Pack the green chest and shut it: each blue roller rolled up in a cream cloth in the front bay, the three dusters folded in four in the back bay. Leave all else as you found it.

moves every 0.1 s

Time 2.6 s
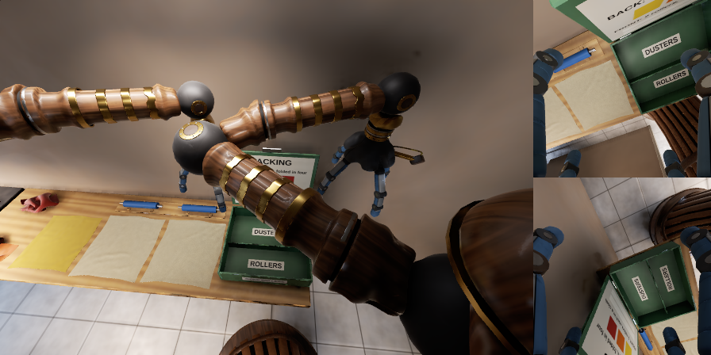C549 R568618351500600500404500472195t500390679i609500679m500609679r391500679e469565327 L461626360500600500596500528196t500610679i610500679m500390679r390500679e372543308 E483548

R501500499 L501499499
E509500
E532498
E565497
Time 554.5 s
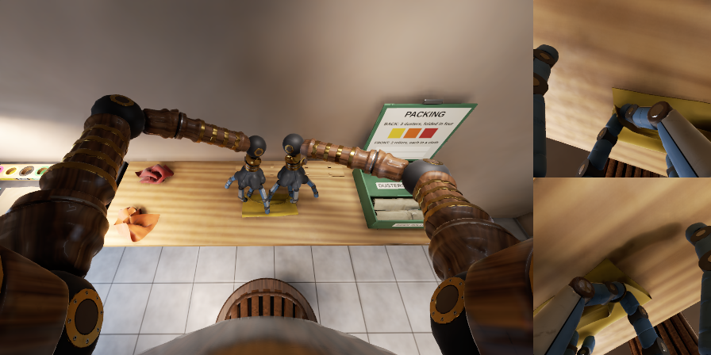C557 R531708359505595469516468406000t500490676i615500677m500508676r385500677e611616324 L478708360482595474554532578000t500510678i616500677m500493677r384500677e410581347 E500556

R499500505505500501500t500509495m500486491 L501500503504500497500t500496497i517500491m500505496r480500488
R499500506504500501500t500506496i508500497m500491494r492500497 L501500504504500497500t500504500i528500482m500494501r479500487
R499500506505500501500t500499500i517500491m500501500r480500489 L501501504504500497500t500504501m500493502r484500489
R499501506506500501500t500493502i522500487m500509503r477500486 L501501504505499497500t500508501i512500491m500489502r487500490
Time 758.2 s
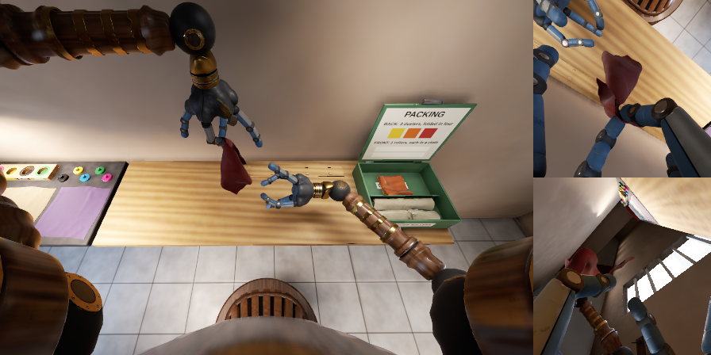C557 R500665347400497501499500400031t500475679i646500658m500525678r354500657e626650259 L467610359500600500483500402000t500511675i615500677m499492674r384500677e369535324 E500556

hold
hold
hold
hold
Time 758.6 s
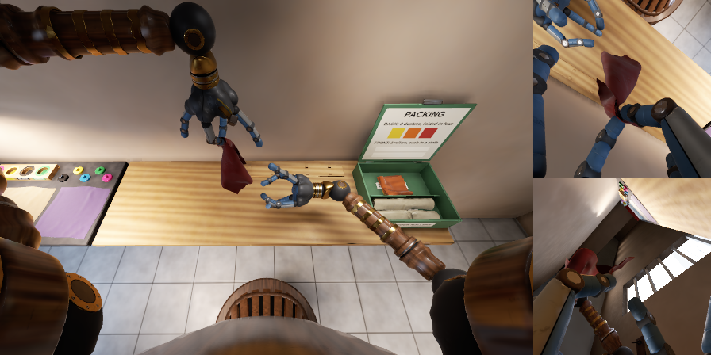C557 R500665347400497501499500400031t500475679i646500658m500525678r354500657e626650260 L467610359500600500483500402000t500511675i615500677m499492674r384500677e369535324 E500556

hold
L500499498500501500500
hold
hold
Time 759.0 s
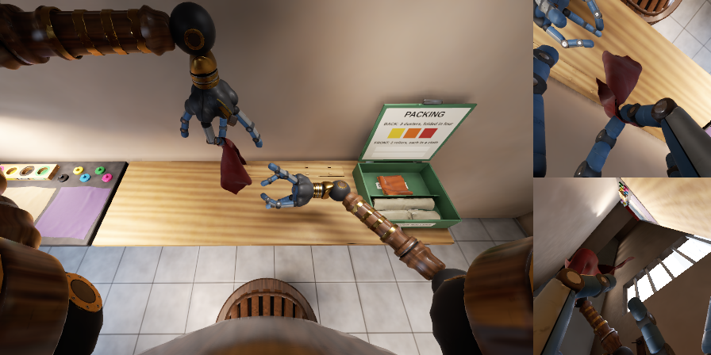C557 R500665347400497501499500400031t500475679i646500658m500525678r354500657e626650259 L467609359500600500482500402000t500511675i615500677m499492674r384500677e369535324 E500556

hold
hold
hold
hold
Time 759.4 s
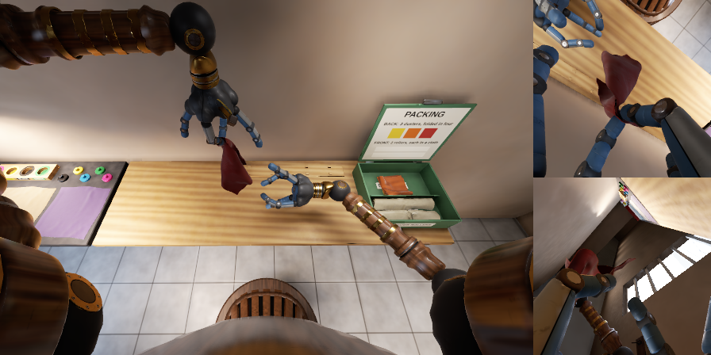C557 R500665347400497501499500400031t500475679i646500658m500525678r354500657e626650259 L467609359500600500482500402000t500511675i615500677m499492674r384500677e369535324 E500556

hold
hold
hold
hold
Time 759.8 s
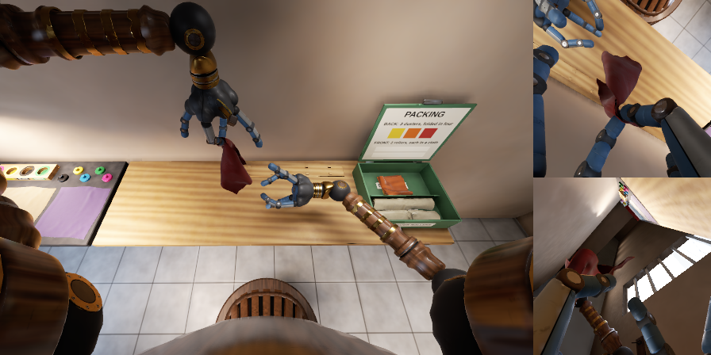C557 R500665347400497501499500400031t500475679i646500658m500525678r354500657e626650259 L467609359500600500482500402000t500511675i615500677m499492674r384500677e369535324 E500556

hold
hold
hold
R492502500
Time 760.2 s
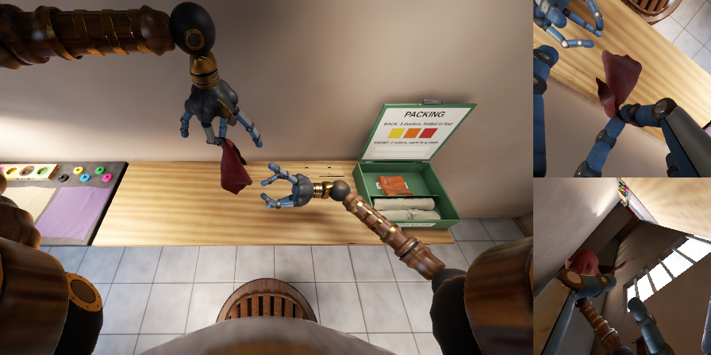C557 R500665347400497501499500400031t500475679i646500658m500525678r354500657e626650260 L467609359500600500482500402000t500511675i615500677m499492674r384500677e369535324 E500556

R483504500t500499500m500501500
R477505501
R475506501t500498500e482510509
R475505500
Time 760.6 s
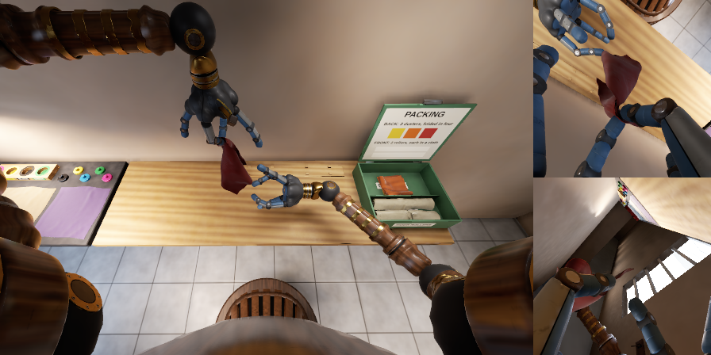C557 R489668347400497500500500400033t500474679i646500658m500526678r354500657e621653263 L467610359500600500482500402000t500511675i615500677m499492674r384500677e369535324 E500556

R477503501 L500499499
R480500500
R483499499
R484499499
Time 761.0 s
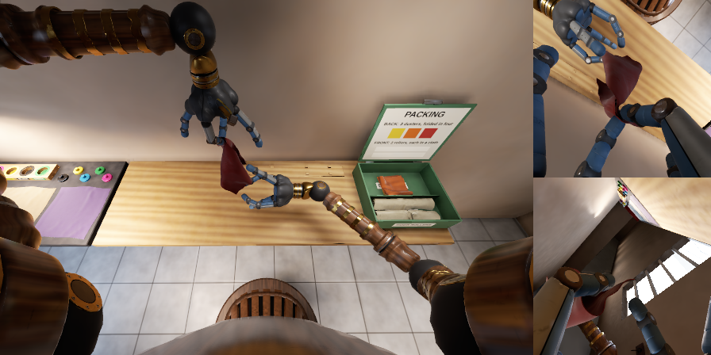C557 R481669348400497500500500400034t500473679i646500658m500526678r354500657e616656266 L467609359500600500482500402000t500511675i615500677m499492674r384500677e369535324 E500556

R485499499
R486498499
R488498499
R491499498
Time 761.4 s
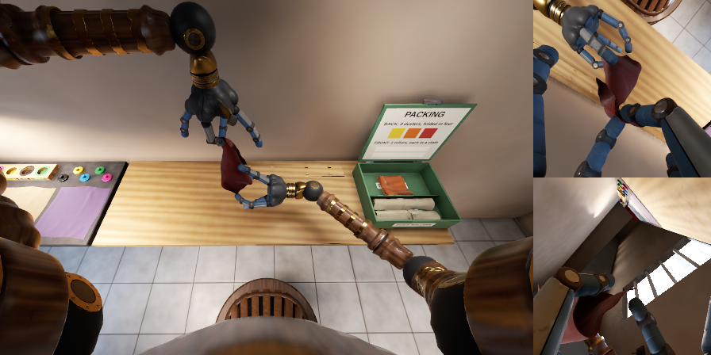C557 R475668348400497500500500400034t500473679i646500658m500526678r354500657e613656269 L467609359500600500482500402000t500511675i615500677m499492674r384500677e369535324 E500556

R494499499
R497499499
hold
hold
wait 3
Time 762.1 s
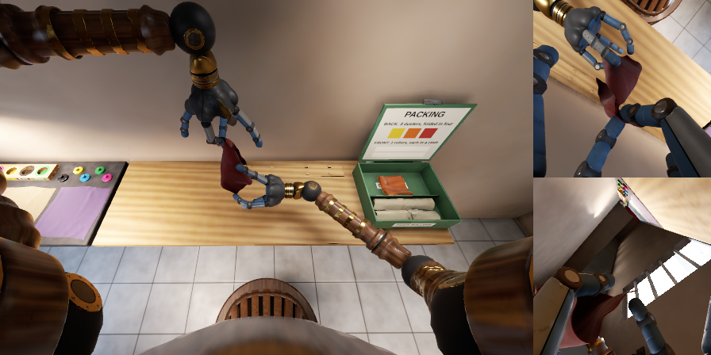C557 R474668348400497501499500400034t500473679i646500658m500526678r354500657e613657270 L467609359500600500482500402000t500511675i615500677m499492674r384500677e369535324 E500556

R501499499
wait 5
Rt500502499m500499499
R500499498t500507497i497500503m500491496r504500504
Rt500502499i500500499m500498499r501500500
Rt500507497i497500503m500490496r504500503
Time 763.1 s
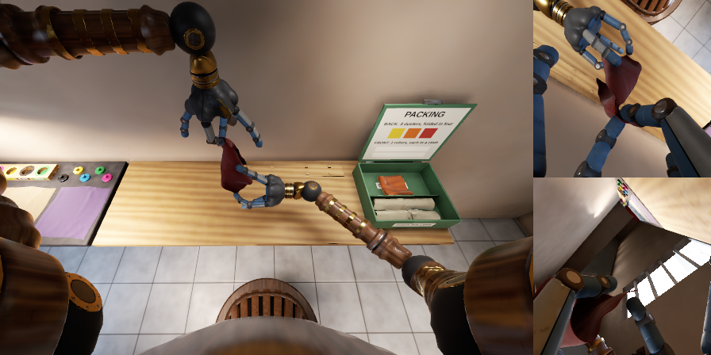C557 R474668348400497501499500400024t500478677i645500659m500521676r356500659e613657270 L467609359500600500482500402000t500511675i615500677m499492674r384500677e369535324 E500556

Rt500511494i495500504m500484491r506500505
Rt500514493i493500506m500481489r508500506
Rt500494504i505500495m500509505r496500497
R500500498t500494504i506500494m500508506r496500497
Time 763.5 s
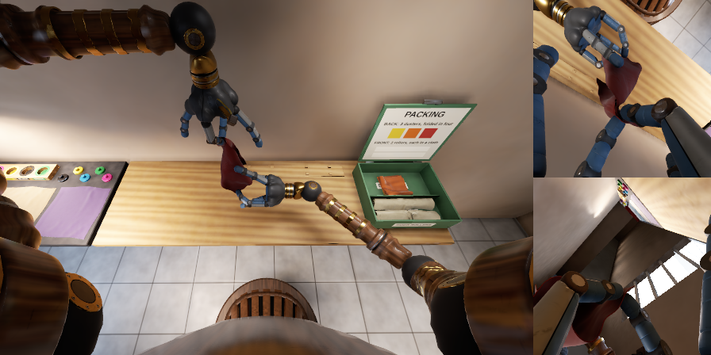C557 R474668348400497501499500400003t500487673i638500665m500509670r361500663e613657270 L467609359500600500482500402000t500511675i615500677m499492674r384500677e369535324 E500556

Rt500502500i503500497m500497500r502500501
R500500498t500515491i492500506m500479487r508500506
R500499498t500497503i503500497m500506504r496500497
Rt500495504i504500496m500508505r493500495
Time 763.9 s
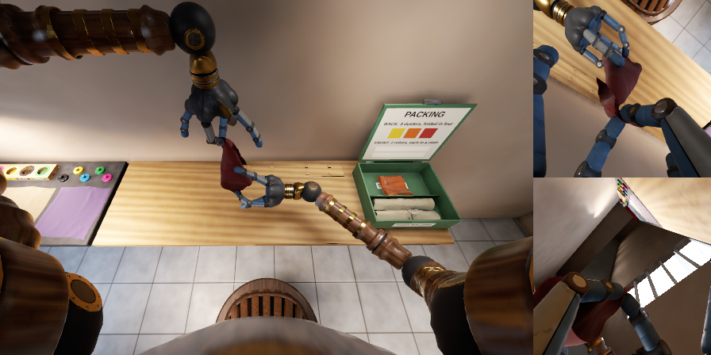C557 R474668347400497501499500400001t500488673i638500663m500508671r361500663e613657269 L467609359500600500482500402000t500511675i615500677m499492674r384500677e369535324 E500556

Rt500502500i501500500m500499500r500499500
Rt500508496i494500504m500491495r506500505
Rt500498503i503500498m500505504r497500497
Rt500496503i504500497m500506504r496500496
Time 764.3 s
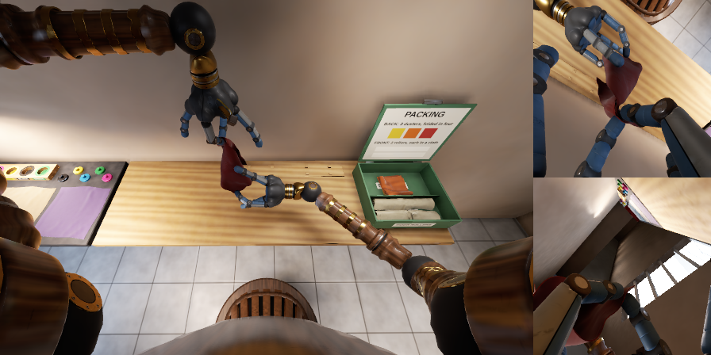C557 R474668347400497501499500400002t500488675i639500663m500510673r360500663e613657269 L467609359500600500482500402000t500511675i615500677m499492674r384500677e369535324 E500556

Rt500504498i501500500m500495497r501500500
Rt500510494i492500506m500486492r508500506
Rt500498502i502500498m500504503r497500498
Rt500495503i504500496m500506504
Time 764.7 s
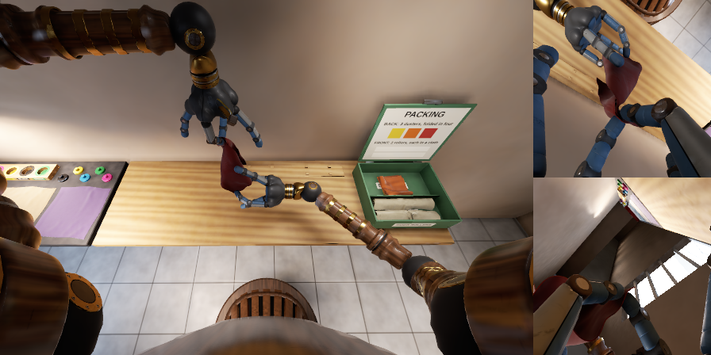C557 R474668347400497501499500400001t500489675i639500663m500510674r360500663e613657269 L467609359500600500482500402000t500511675i615500677m499492674r384500677e369535324 E500556

Rt500503498i501500499m500495497r499500499
Rt500514492i492500506m500480487r505500504
Rt500498503i502500498m500503503r498500498
Rt500497502i504500497m500502502r497500497
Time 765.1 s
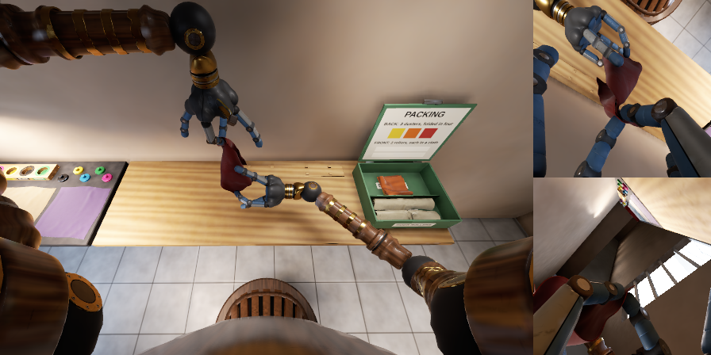C557 R474668347400497501499500400000t500490675i639500663m500510675r359500662e613657269 L467609359500600500482500402000t500511675i615500677m499492674r384500677e369535324 E500556

Rt500505497i500500501m500490494r503500502
Rt500516490i492500506m500478485r508500506
Ri492500506m500479486r508500506
Ri492500506r508500506
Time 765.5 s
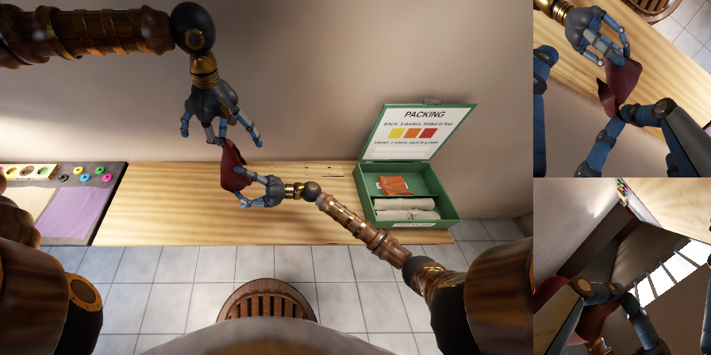C557 R474668347400497501499500400000t500491675i636500665m500509675r363500664e613657269 L467609359500600500482500402000t500511675i615500677m499492674r384500677e369535324 E500556

Ri492500505r508500505
Ri492500505r508500505
Ri492500505r508500505
Ri492500505r508500505
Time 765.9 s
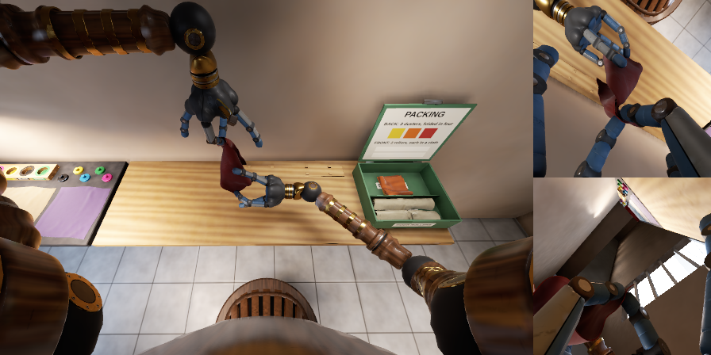C557 R474668347400497501499500400000t500491676i628500671m500509675r372500670e613657269 L467609359500600500482500402000t500511675i615500677m499492674r384500677e369535324 E500556

Ri491500505r508500504
Ri493500504r509500504
Ri495500502r508500504
Ri496500502
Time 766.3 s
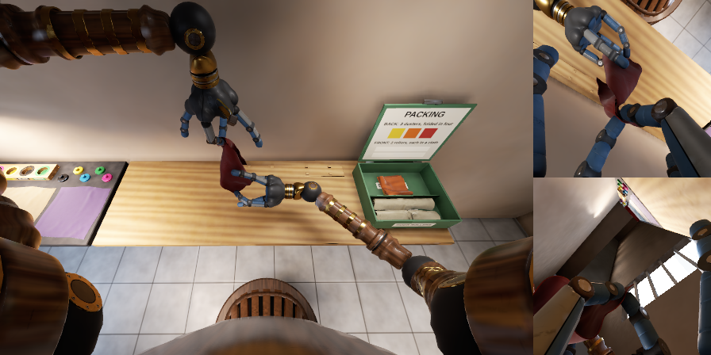C557 R474668347400497501499500400000t500491676i619500676m500509675r382500675e613657269 L467609359500600500482500402000t500511675i615500677m499492674r384500677e369535324 E500556

Ri497500501
Ri497500501
hold
hold
R503495498500500496500 L499500499500499500500
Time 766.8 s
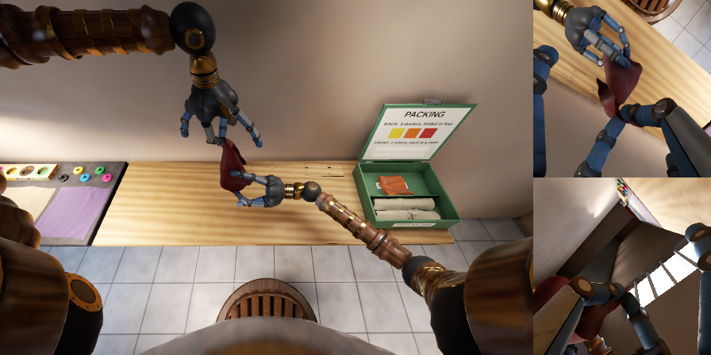C557 R474668347400498501499500400000t500491676i615500677m500509675r385500677e613657269 L467609359500600500482500402000t500511675i615500677m499492674r384500677e369535324 E500556

R506490498500500492500 L496501499500498500500
R508486499500500490500e527476522 L494502499500497500500
R510484500500500490500 L494503500
R511482500500500490500 L493503500501498500500
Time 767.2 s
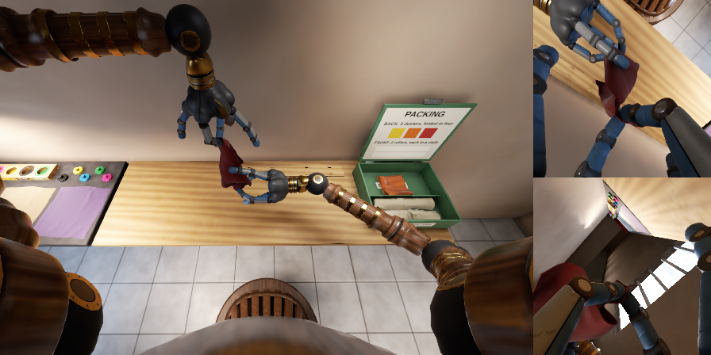C557 R477662348401513501499500400000t500491676i615500677m500509675r385500677e624646278 L465611360500600500485500401000t500511675i615500677m499492674r384500677e367535323 E500556

R512480500501500490500 L492503500501498500500
R512479499501500490500 L492503499500498500500
R512479499500500491500 L493503500500498500500
R512479500500500491500 L493503500500497500500
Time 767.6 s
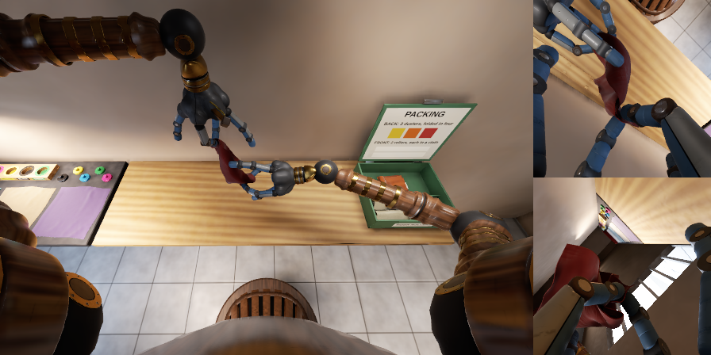C557 R483654348404528501499500400000t500491676i615500677m500509675r385500677e638626291 L461612360500600500489500401000t500511675i615500677m499492674r384500677e365536321 E500556

R512479500500499490500e518448530 L493503500
R512479499500499489500e514449528 L494503500500498498500
R511479499500500488500e510451525 L494503500500498496500
R511478499500500487500e507447525 L494503500500498495500
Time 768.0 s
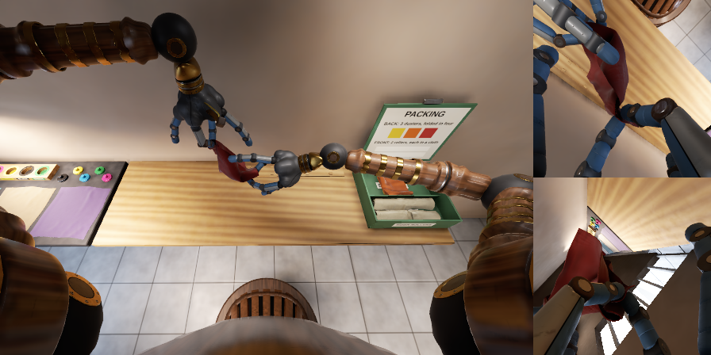C557 R488646348410544501499500400000t500491676i615500677m500509675r385500677e645603303 L459614361504600500492500400000t500511675i615500677m499492674r384500677e361538318 E500556

R512476500500500486500e504442525 L494503500500498495500
R512476499500500486500e502439523 L494504499500498495500
R512476499500500487500 L495503500500498496500
R512477499500499487500 L495503500500498496500
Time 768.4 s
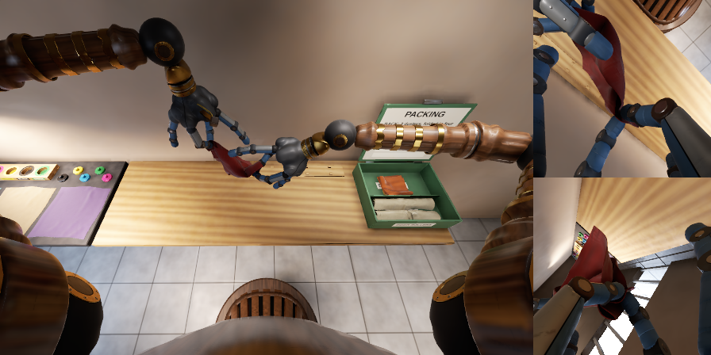C557 R494636348421562501499500400000t500491676i615500677m500509675r385500677e647576312 L457616361511599500495500400000t500511675i615500677m499492674r384500677e357543314 E500556

R512478500500499487500 L496503500500498495500
R511479500500500487500 L496503499500498495500
R510481500500500487500 L497503499500498496500
R509483500500499487500 L497503499500498496500
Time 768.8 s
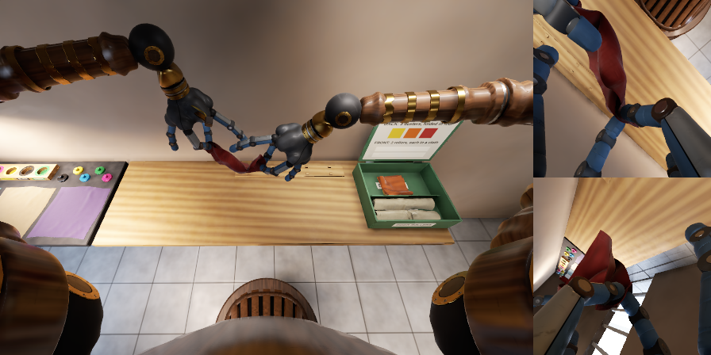C557 R500628349435576501499500400000t500491676i615500677m500509675r385500677e643553317 L455617362518598500498500400000t500511675i615500677m499492674r384500677e353548310 E500556

R508485500500499487500 L498502499500499495500
R507488500500500489500 L500502499500499496500
R505489500500500491500 L500502499500499497500t500487492m501519487
R505491500500500492500 L501501499500500497500t500488493m501517489
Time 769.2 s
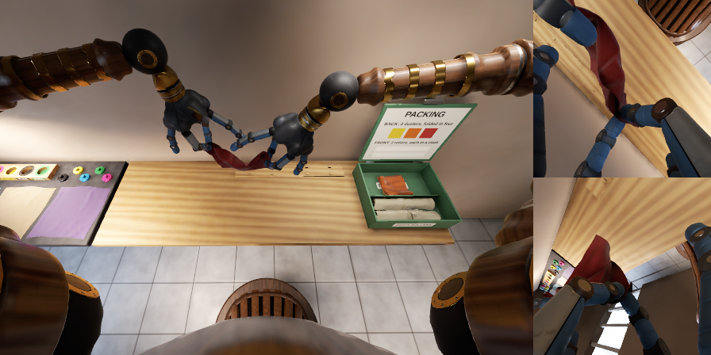C557 R503623349448585500500500400000t500491676i615500677m500509675r385500677e637538320 L455619362524597500500500400000t500511676i615500677m499491674r384500677e350552307 E500556

R505491500500500492500 L502501499500500497500t500489493i501500500m501516489
R505491500500500493500 L502501498501500497500t500493496i508500496m501511493r493500497
R504492499500500493500 L502501498501500497500t500502500i520500489m501499500r480500489
R504493499500500492500 L501500499500500497500t500508503i522500487m501490504r478500486
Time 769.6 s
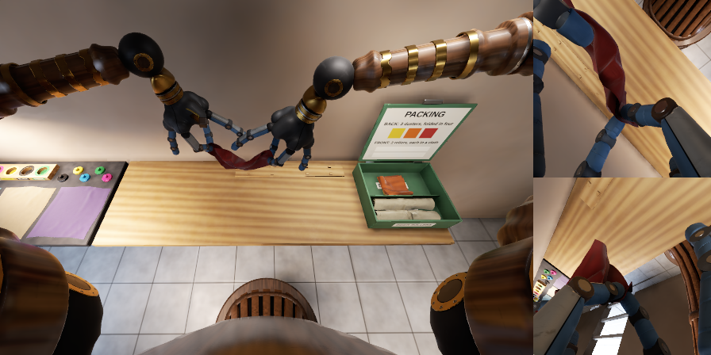C557 R505620349458591500499500400000t500491676i615500677m500509675r385500677e632529322 L456619362528596500499500400002t500512676i628500671m500491675r372500671e348555305 E500556

R504493500500500492500 L501500499500500497500t500509503i522500485m501489504r478500484
R503494500500500492500e487491507 L501501499500500497500t500510503i514500489m500487504r486500489
R503494499500499492500e489496508 L502501499500500497500t500504501m500494502r492500494
R504494500500500492500e489500509 L502502499500500497500t500505500m500494501
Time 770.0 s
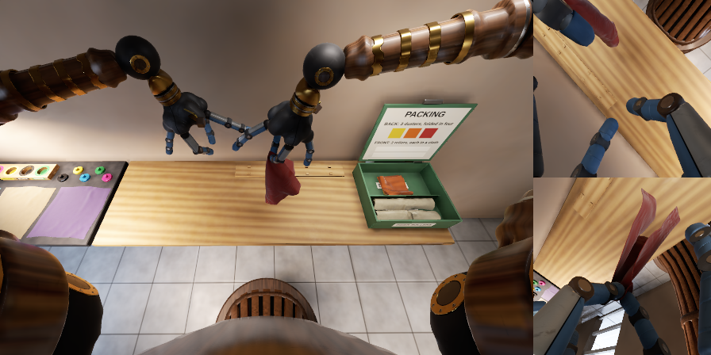C557 R507618350469595500500500400000t500491676i615500677m500509675r385500677e627524324 L456620362532595500500500400024t500522679i645500659m500479679r354500658e347558304 E500556

R505494500500500493500e489500508 L501502498500500496500
R505495499500500493500e491500507 L498503498500500494500m500497500
R505495500500500493500e489502508 L494505497500500492500
R505495500500500493500e490503508 L489508497500500490500
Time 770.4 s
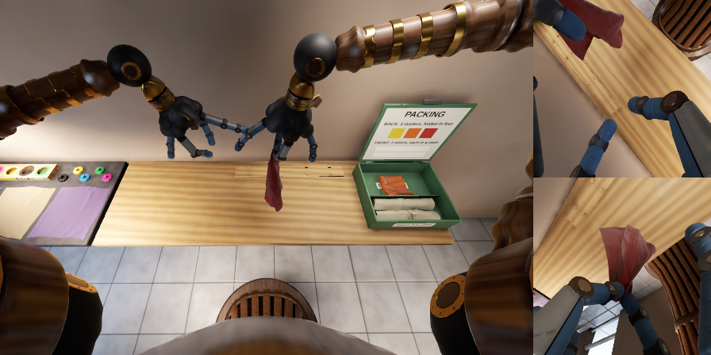C557 R509616350479598500500500400000t500491676i615500677m500509675r385500677e623523327 L455622361542591500499500400030t500525679i645500659m500475679r354500658e344565298 E500556

R505494500500500493500e490503508 L485509496501500489500m500499500
R505495500500500493500e490503508 L482511496500500490500
R505496500500500493500e489502508 L482513495500500490500
R506496500500500493500e488503508 L484514496500500490500
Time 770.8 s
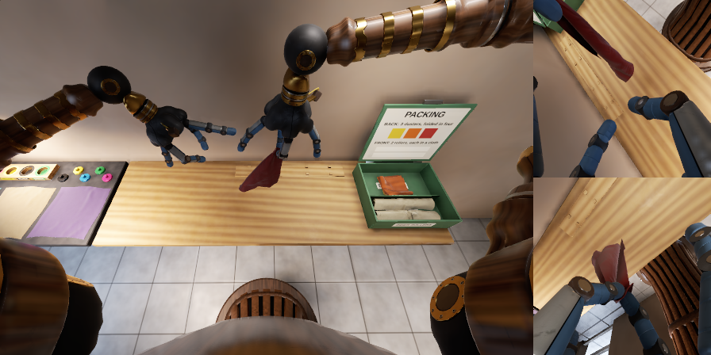C557 R512614351490599500499500400000t500491676i615500677m500509675r385500677e620523329 L447627360556583500499500400031t500525679i645500659m500475679r354500658e339579285 E500556

R505496500501500493500e488504509 L485513496500500490500
R504497500501500493500e487505510 L489513497500500491500
R502498499500500493500e486504510 L493515497500500491500
L498516498500500490500
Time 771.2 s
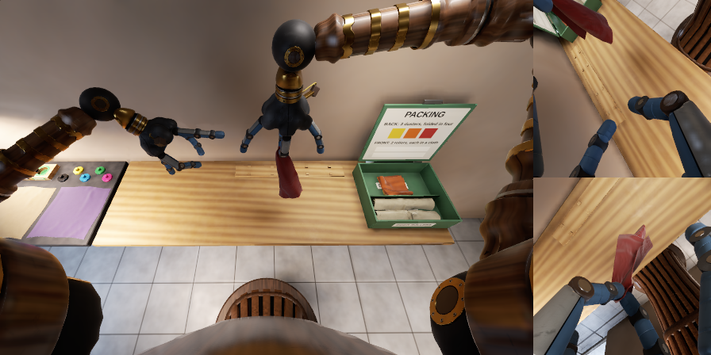C557 R513613351500600500499500400000t500490676i615500677m500509675r385500677e615525333 L443634359568573500499500400031t500525679i645500659m500475679r354500658e338593274 E500556

L502517498500500490500
L506519496500500490500
L509521495500500490500
R502500499 L510522495500500489500
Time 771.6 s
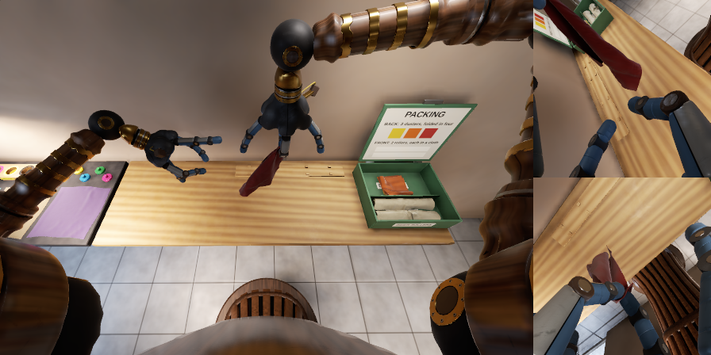C557 R513613351500600500499500400000t500490676i615500677m500509675r385500677e615525333 L446642358579561499499500400031t500525679i645500659m500475679r354500658e342608267 E500556

L511523495500500489500
L511524495500499490500
R501499499 L512524494500500490500
L512522494500500490500
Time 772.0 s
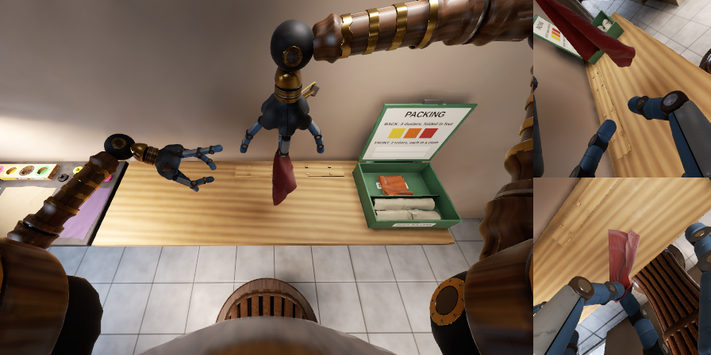C557 R513613352500600500499500400000t500490676i615500677m500509675r385500677e615525333 L451652356588547499499500400031t500525679i645500659m500475679r354500658e349623260 E500556

L512520494500500490500
L511517495500500490500
L509514496500500490500
L506511497500500490500
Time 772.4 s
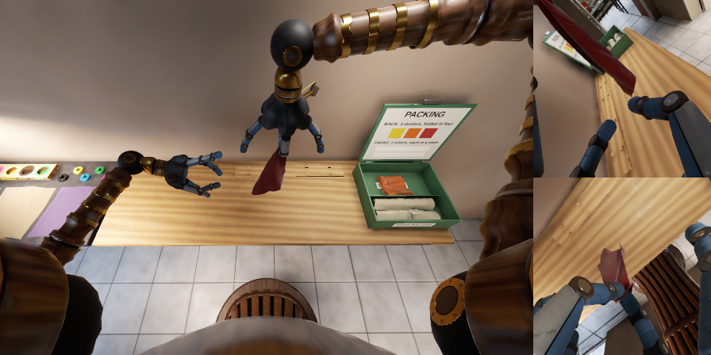C557 R513613352500600500499500400000t500490676i615500677m500509675r385500677e614525333 L455659355595533499499500400031t500525679i645500659m500475679r354500658e357635255 E500556

L504507497500500490500
L503503498500500494500
hold
hold
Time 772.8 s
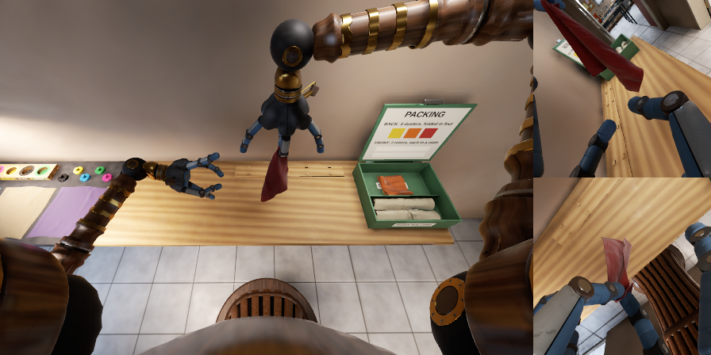C557 R513613352500600500499500400000t500490676i615500677m500509675r385500677e614525333 L456660354597525499499500400031t500525679i645500659m500475679r354500658e362640253 E500556

hold
hold
hold
hold
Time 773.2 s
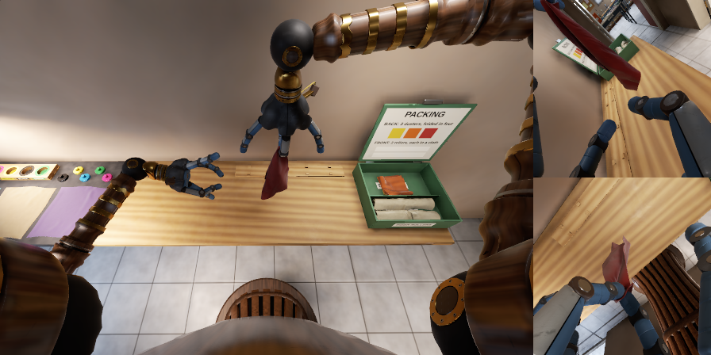C557 R513613352500600500499500400000t500490676i615500677m500509675r385500677e614525333 L456660354597526499499500400031t500525679i645500659m500475679r354500658e362640253 E500556

L502499499
R502499498
hold
hold
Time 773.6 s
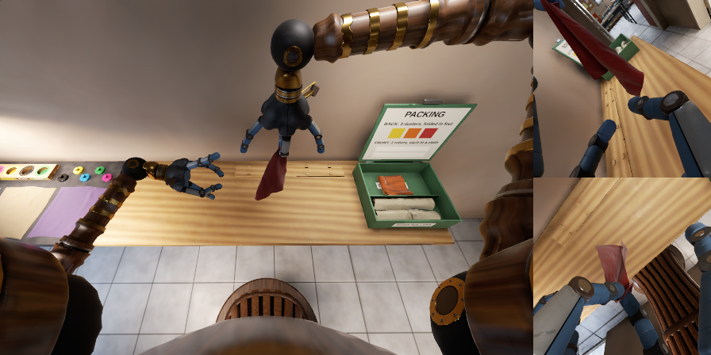C557 R513613351500600500499500400000t500490676i615500677m500509675r385500677e615525333 L456660355597526499499500400031t500525679i645500659m500475679r354500658e362640253 E500556

hold
hold
hold
hold
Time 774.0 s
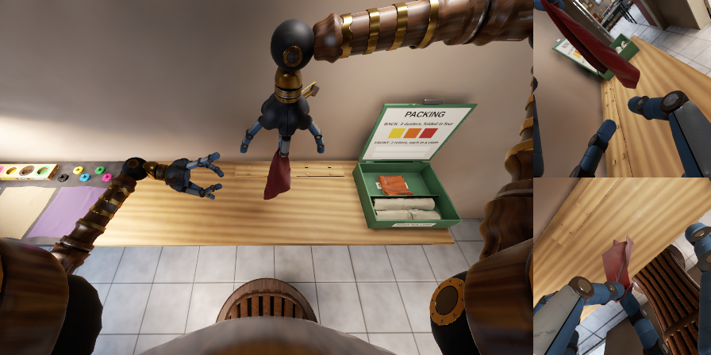C557 R513613351500600500499500400000t500490676i615500677m500509675r385500677e615525333 L456660355597526499499500400031t500525679i645500659m500475679r354500658e362640253 E500556

hold
hold
hold
hold
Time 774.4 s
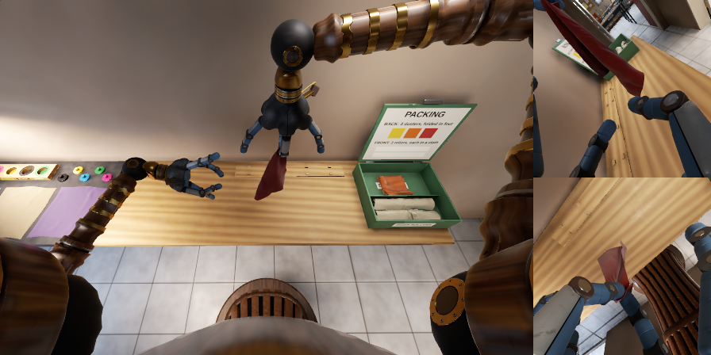C557 R513613351500600500499500400000t500490676i615500677m500509675r385500677e615525333 L456660355597526499499500400031t500525679i645500659m500475679r354500658e362640253 E500556

hold
hold
hold
hold
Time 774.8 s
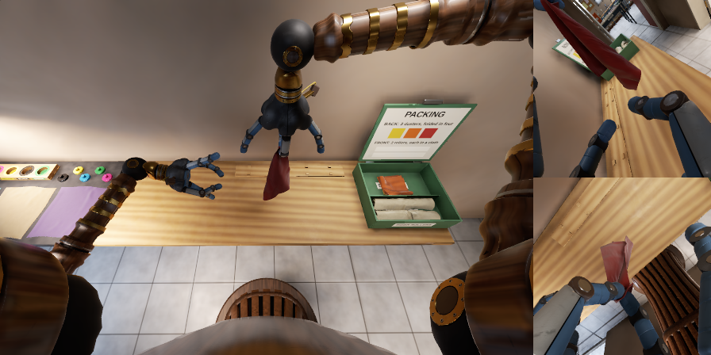C557 R513613351500600500499500400000t500490676i615500677m500509675r385500677e615525333 L456660355597526499499500400031t500525679i645500659m500475679r354500658e362640253 E500556

hold
hold
hold
hold
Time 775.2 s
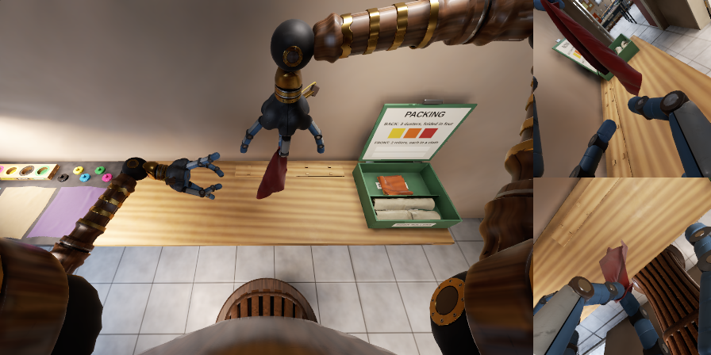C557 R513613351500600500499500400000t500490676i615500677m500509675r385500677e615525333 L456660355597526499499500400031t500525679i645500659m500475679r354500658e362640253 E500556

hold
hold
hold
hold
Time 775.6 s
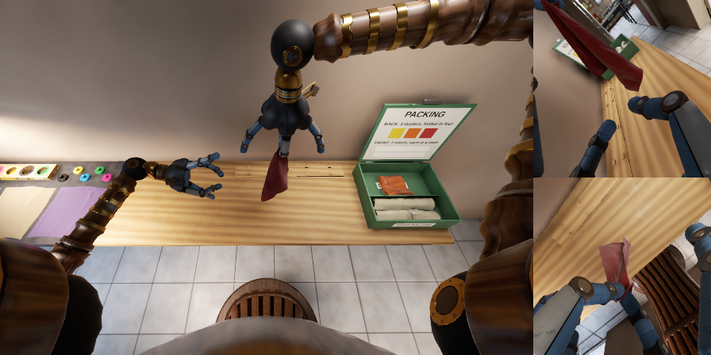C557 R513613351500600500499500400000t500490676i615500677m500509675r385500677e615525333 L456660355597526499499500400031t500525679i645500659m500475679r354500658e362640253 E500556

hold
hold
hold
hold
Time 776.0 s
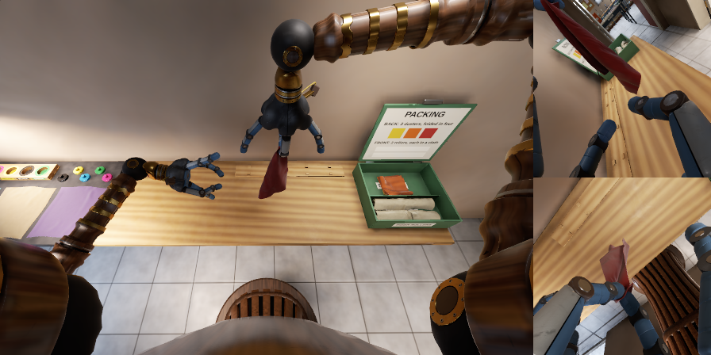C557 R513613351500600500499500400000t500490676i615500677m500509675r385500677e615525333 L456660355597526499499500400031t500525679i645500659m500475679r354500658e362640253 E500556

hold
hold
hold
hold
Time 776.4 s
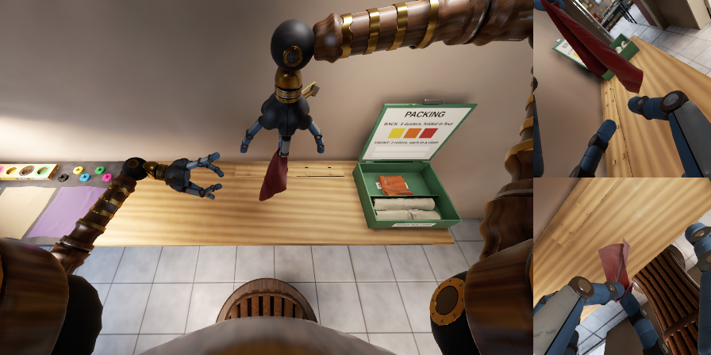C557 R513613351500600500499500400000t500490676i615500677m500509675r385500677e615525333 L456660355597526499499500400031t500525679i645500659m500475679r354500658e362640253 E500556

hold
hold
hold
hold
